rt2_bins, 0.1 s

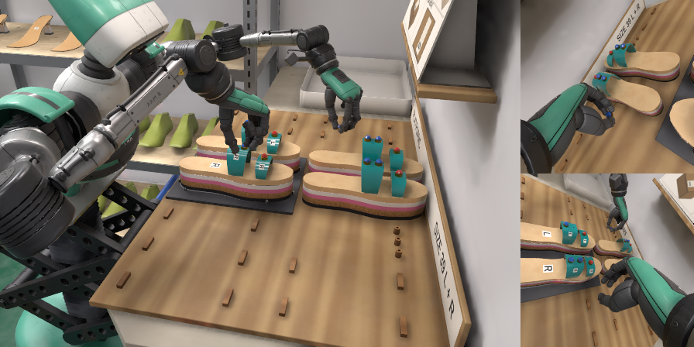R 469 -93 185, 1 0 -100, 64 77 1, 19, tips 16 30 124, 23 63 125, 6 64 125, -10 40 66, -21 39 60. L 643 188 117, 3 -1 -100, -84 53 -3, 8, tips 15 -36 124, 24 -58 125, 6 -59 125, -10 -43 56, -22 -42 51. Base. Camera 666 -846 581, -18 84 -51, 98 21 0

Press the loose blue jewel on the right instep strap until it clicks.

0 129 110 128 128 128 128 205 128 128 128 128 128 128 128 128 128 128 128 128 128 128 128 110 122 133 128 129 122 255 128 128 128 128 128 128 128 128 128 128 128 128 128 128 128 128 128 128
